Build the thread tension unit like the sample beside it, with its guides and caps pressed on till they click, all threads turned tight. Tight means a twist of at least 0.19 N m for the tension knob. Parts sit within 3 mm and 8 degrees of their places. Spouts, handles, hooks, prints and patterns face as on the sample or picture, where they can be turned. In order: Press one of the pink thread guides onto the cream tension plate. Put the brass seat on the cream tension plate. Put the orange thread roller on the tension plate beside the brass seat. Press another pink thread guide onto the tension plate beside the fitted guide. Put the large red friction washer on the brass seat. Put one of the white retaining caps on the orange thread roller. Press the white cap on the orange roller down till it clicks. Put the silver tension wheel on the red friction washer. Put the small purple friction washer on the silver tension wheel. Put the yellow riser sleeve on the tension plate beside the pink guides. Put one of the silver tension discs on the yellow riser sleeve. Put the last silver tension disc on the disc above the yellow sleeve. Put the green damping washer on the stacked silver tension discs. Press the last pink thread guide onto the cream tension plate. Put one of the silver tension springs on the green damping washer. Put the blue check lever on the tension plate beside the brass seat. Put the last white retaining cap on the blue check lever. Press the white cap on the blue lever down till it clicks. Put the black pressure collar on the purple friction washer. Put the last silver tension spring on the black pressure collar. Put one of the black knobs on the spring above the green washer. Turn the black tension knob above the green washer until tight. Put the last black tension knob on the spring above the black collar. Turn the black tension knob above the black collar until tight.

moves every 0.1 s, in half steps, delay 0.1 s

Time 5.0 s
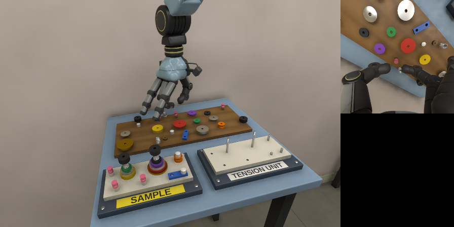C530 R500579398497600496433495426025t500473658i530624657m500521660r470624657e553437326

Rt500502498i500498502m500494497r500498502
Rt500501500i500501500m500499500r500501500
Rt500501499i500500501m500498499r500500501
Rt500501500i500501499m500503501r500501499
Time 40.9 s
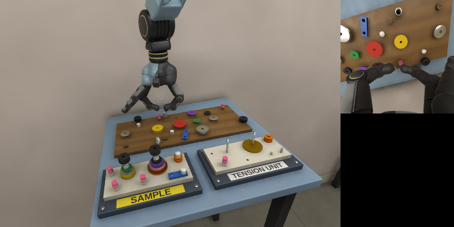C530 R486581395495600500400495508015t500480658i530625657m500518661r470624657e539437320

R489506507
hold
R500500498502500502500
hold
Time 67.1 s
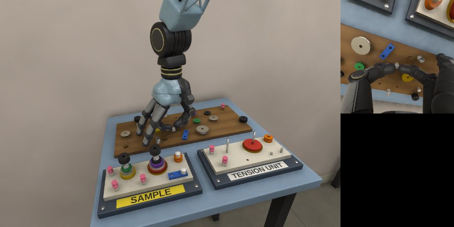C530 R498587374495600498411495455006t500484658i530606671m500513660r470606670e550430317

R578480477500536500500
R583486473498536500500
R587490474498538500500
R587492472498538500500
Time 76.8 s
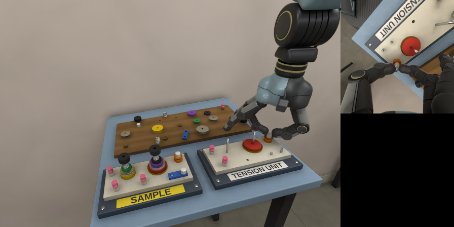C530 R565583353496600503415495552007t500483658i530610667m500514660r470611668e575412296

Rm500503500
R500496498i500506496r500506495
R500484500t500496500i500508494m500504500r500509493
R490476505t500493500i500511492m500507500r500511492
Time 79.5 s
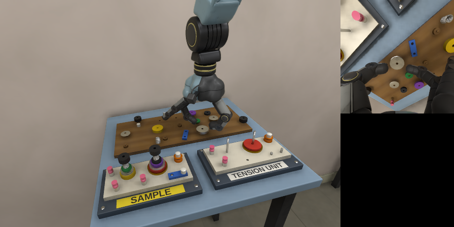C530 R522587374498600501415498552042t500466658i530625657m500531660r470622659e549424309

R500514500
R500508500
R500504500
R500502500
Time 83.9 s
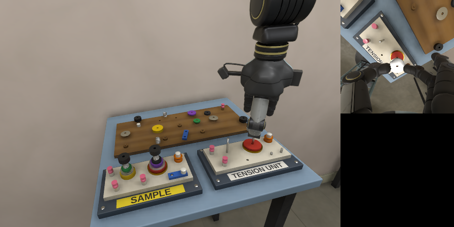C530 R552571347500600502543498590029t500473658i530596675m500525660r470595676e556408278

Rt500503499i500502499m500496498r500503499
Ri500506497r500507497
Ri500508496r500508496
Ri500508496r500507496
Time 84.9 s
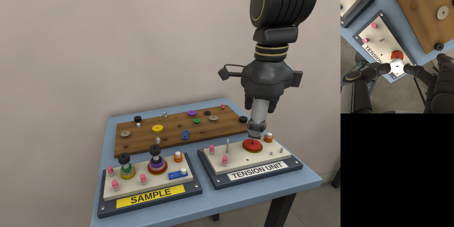C530 R552572347501600502543498590029t500473658i530607670m500525660r470607670e556408279

R502506498
R502506498
R500506500
R500506500
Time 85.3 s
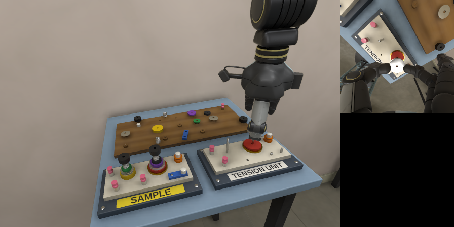C530 R552573347501600502543498590029t500473658i530607670m500525660r470607670e555408280

R500506500
R500506500
hold
R500502500
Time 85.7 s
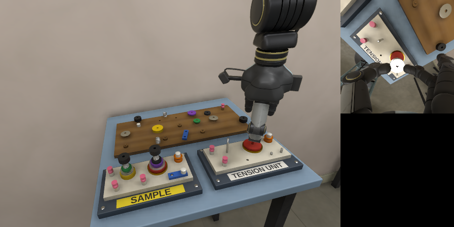C530 R552574347501600502543498590029t500473658i530607670m500525660r470607670e555409281

hold
hold
R500510500
R500522500
R500536500
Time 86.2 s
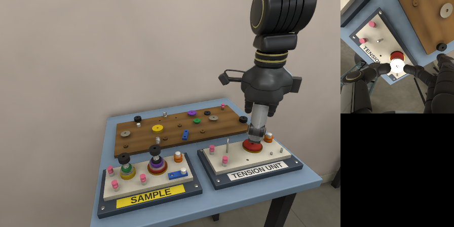C530 R552576347501600502543498590029t500473658i530607670m500525660r470607670e554409282

R500542500
R500536500
R500524500t500502499m500497499
R500512500t500501500m500499500
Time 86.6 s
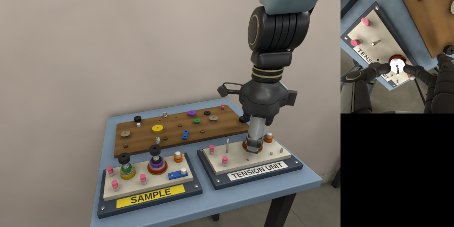C530 R552583347501600501543498590029t500473658i530607670m500525660r470607670e551412289

Rt500499500m500501500
hold
R500502500t500498500m500501500
Rt500498500m500502500
Rt500496500m500504500
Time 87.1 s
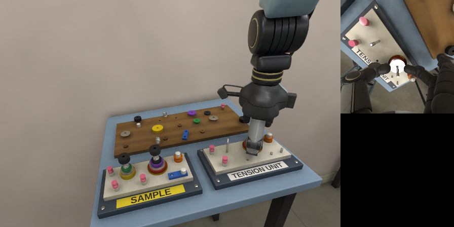C530 R552584347501600502543498590031t500471658i530607670m500526660r470607670e551413290

Rt500496500m500504500
R500500500t500497500i500507495r500507495
R500494500i500512491m500501500r500512491
R500480500i500514490r500514490
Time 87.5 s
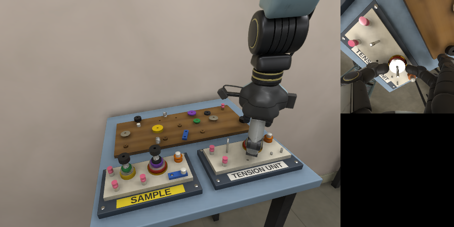C530 R552584347501600502543498590039t500468658i530610668m500530660r470610668e551413290

R498462504t500502500i500512491r500512491
R491444511500502500500t500505499i500505496m500495498r500505496
R479448532500506500500t500502500i500503497m500499500r500503497
R460474561500508500500t500502499i500501499m500497499r500501499e467512507
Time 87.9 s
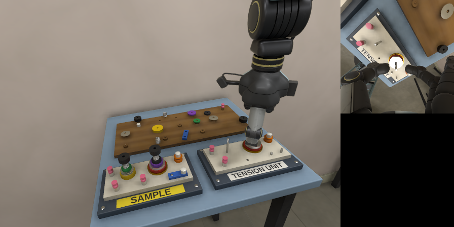C530 R551576349500600502544498590035t500470657i530623659m500528659r470623659e553410284

R444500585500510500500t500506498i500496504m500490497r500496503e444532541
R437512595500512498500t500499500i500501500m500499500r500501499e439542555
R438512593500514500500t500499501m500502501
R440512593500514500500m500505502
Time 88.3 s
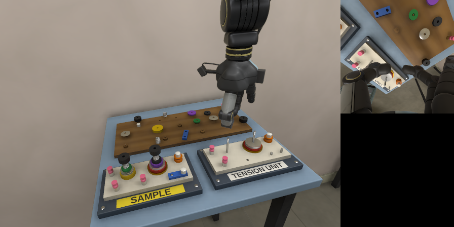C530 R540575366502600501551498586028t500472657i530623658m500524658r470622659e544415289

R440514593502514500500
R440514591502512500500
R440514589502512502500
R442516589502512502500
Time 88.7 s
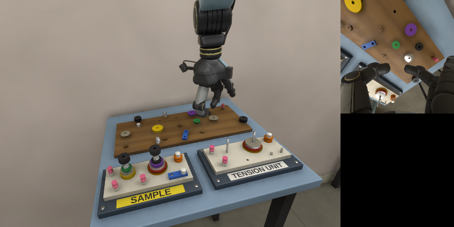C530 R527578385502600501559498581033t500471658i530623658m500527660r470625657e533425301

R449520582502512500500
R458524567502510500500
R470526546502508502500
R484524527
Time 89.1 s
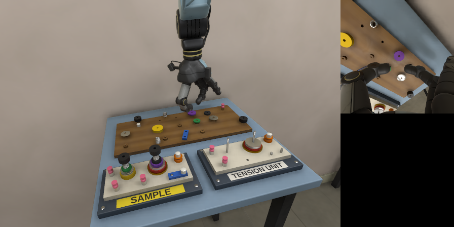C530 R517583400502600501565498576033t500471658i530623658m500527660r470625657e525437311

R493518511502502500500
hold
hold
hold
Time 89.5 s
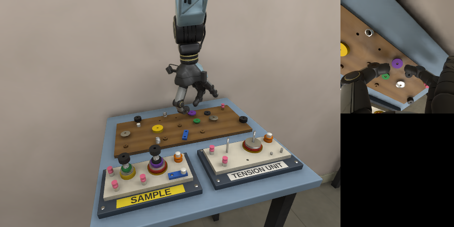C530 R515586403502600501566498575033t500471658i530623658m500527660r470625657e523441314

hold
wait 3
R502510500
R502518498
R502522498
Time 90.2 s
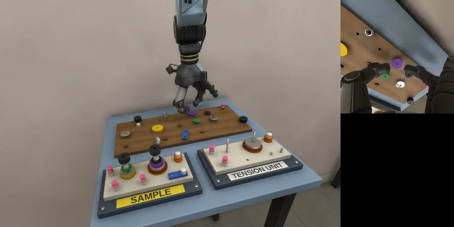C530 R515586403502600502566497575033t500471658i530623658m500527660r470625657e523441314

R500520500
R500514500
R500508500
hold
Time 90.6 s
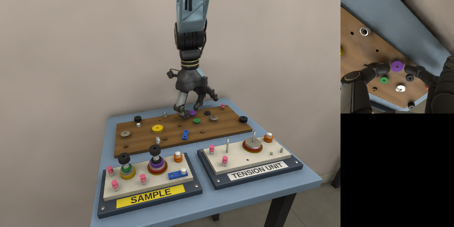C530 R516590403502600502566498575033t500471658i530623658m500527660r470625657e522443316

R500502500
Rt500504500m500499500
R500500500t500507500m500495500
Rm500492500
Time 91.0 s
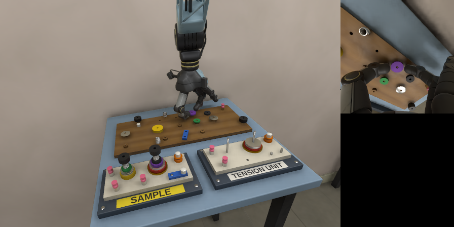C530 R516591403502600502566498575032t500471658i530623658m500527660r470625657e522443316

Rt500504500m500490500
Rt500498500m500500501
Rt500499499i500499500m500498499r500497502
Ri500497503m500498498r500493506
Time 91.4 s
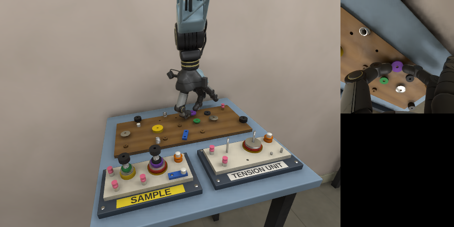C530 R516590403502600502566497575023t500475658i530623658m500522661r470625657e522443316

Rt500502499i500496504m500496498r500493506
Ri500497502m500497499r500494505
Ri500497502r500492506
Ri500499501r500493505
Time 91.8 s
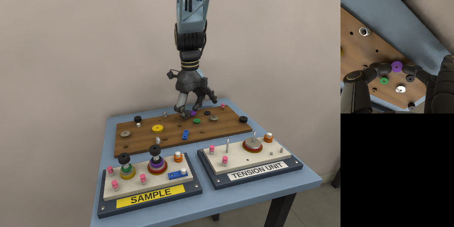C530 R516591403502600502566497575023t500475658i530617663m500521659r470618663e522443316

Rt500503499m500497499r500494504
R500500500i500502498m500496499r500495503
hold
R500498500t500503499
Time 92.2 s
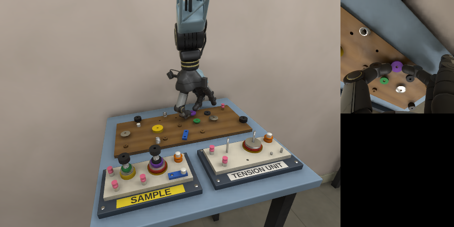C530 R516591402502600502566497575023t500475658i530615665m500521660r470610668e522443316

Rt500504498i500495503m500495498r500497502
R500496500t500505498i500492505m500494497r500495503
R500496500i500492505m500493497r500493504
R500492500i500492505m500492497r500492504
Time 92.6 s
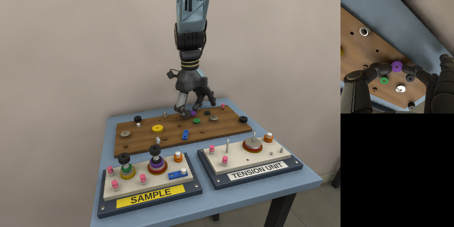C530 R516590402502600502566497575022t500476658i530610668m500521660r470606670e522443316

R500488498t500505498i500492505r500493504
R502478496i500492505r500494503
R507468491
R519456470500496500500
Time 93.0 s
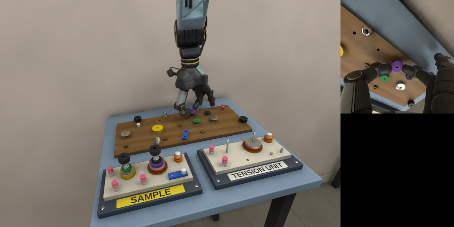C530 R516588402502600502566497575022t500476658i530601674m500521660r470598675e523442314

R535450447500492500500
R551456424500490500500
R560470411500490500500
R563480405498490500500
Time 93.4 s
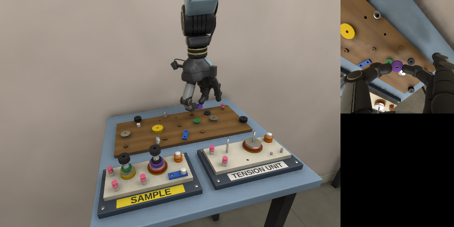C530 R522578392501600502563497578022t500476658i530598675m500521660r470596676e529431306

R563482403498490500500
R565484403498490500500
R565486403498490498500
R563486403498490498500
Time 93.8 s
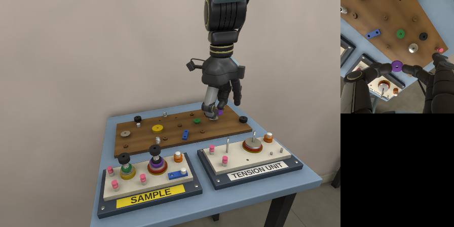C530 R535575372501600503557498582022t500476658i530598675m500521660r470596676e540419294

R559486407498492500500
R553490420498492500500
R544496436498494498500
R528502456498496498500
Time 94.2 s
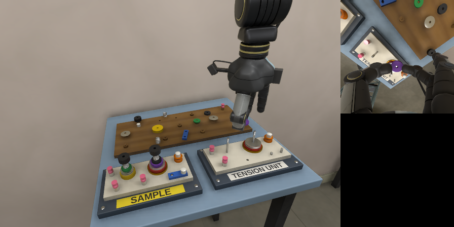C530 R548572353500600503551498586022t500476658i530598675m500521660r470596676e551410282

R517506471
R509504489
R504502496
R500500500
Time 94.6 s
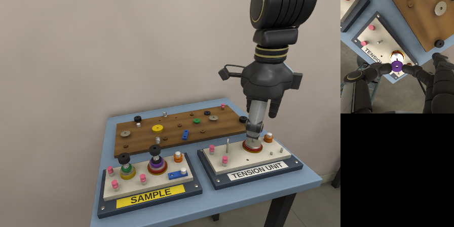C530 R552572347501600502550497587022t500476658i530598675m500521660r470596676e554408279

hold
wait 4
R500502500
R500506502
R500508502
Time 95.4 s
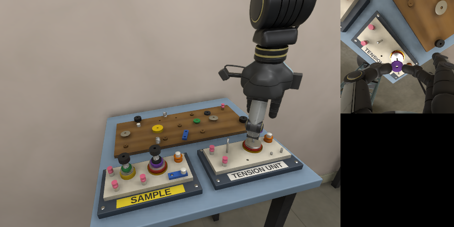C530 R552573347501600502550498587022t500476658i530598675m500521660r470596676e554408279

R502506502
R502504500
R500506500
R498506500500498500500
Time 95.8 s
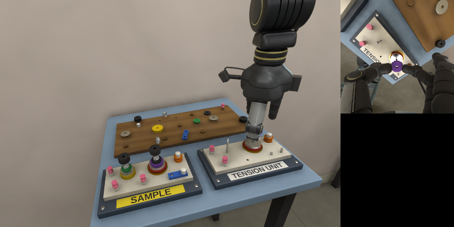C530 R552574347501600502550498587022t500476658i530598675m500521660r470596676e553409280

R500508500
hold
hold
hold
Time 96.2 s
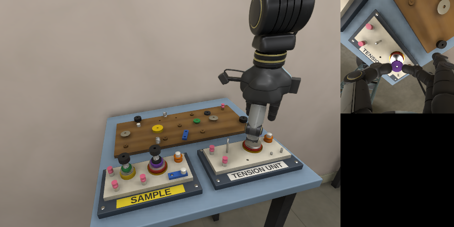C530 R552575347501600502549498587022t500476658i530598675m500521660r470596676e553409282

R500508500
R500518500
R500530500
R500534500
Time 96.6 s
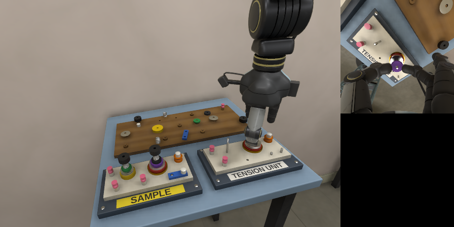C530 R552578347501600502549498587022t500476658i530598675m500521660r470596676e552410283

R500528500
R500518500t500504498m500494497r500499500
R502510500t500501499m500498499
R500506500t500499500m500501500r500501500
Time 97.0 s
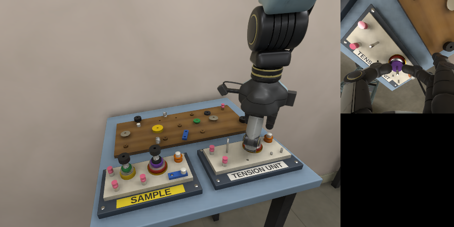C530 R552583347501600502549498587022t500476658i530598675m500521660r470595676e550413288

Rr500501500
Rt500499500
Rt500498500m500502500
Rt500496500m500504500
Rt500495500m500504500
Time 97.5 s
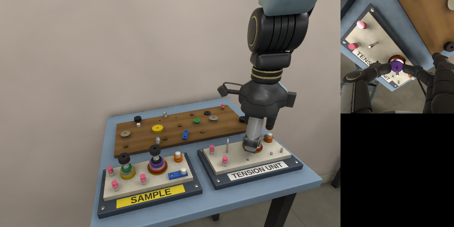C530 R552583347501600502549498587026t500474658i530598675m500523660r470596676e550413289

R500498500
R500486500t500496501m500501500
R498468500i500506497m500502500r500507497
R494444501t500497500i500515491m500504500r500517490
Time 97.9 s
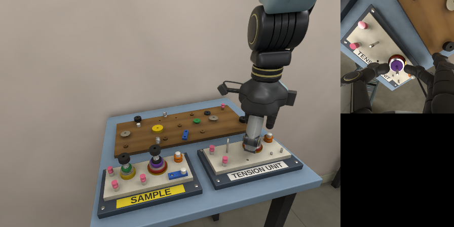C530 R552581347501600502549498587033t500470658i530598675m500526660r470596676e550412288

R481434508t500498500i500519487r500520488
R450456526500496500500i500516488r500518487
R420488541500492500500i500512491r500512490
R403510550500490500500i500508493r500508493
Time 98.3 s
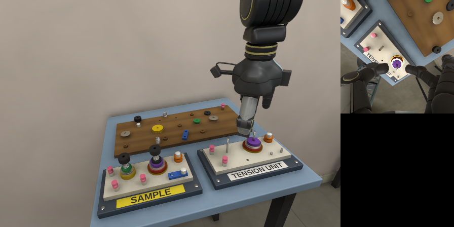C530 R545571350501600503548497588039t500468658i530618663m500530660r470618663e552409279

R401518547500492500500i500505496e435534530
R404520546500492500500r500503498
R404522546500492500500i500504496
R405520548500492502500i500502498
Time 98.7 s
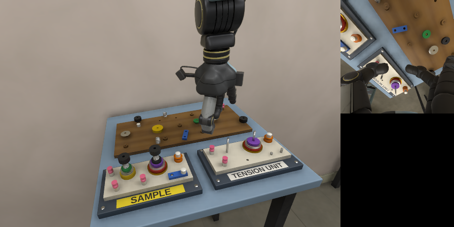C530 R525575360502600502542498591040t500467658i530623658m500530660r470625657e539415285

R406520546500490502500
R405522548502490502500i500503497
R406522546502492502500
R408520544502492502500
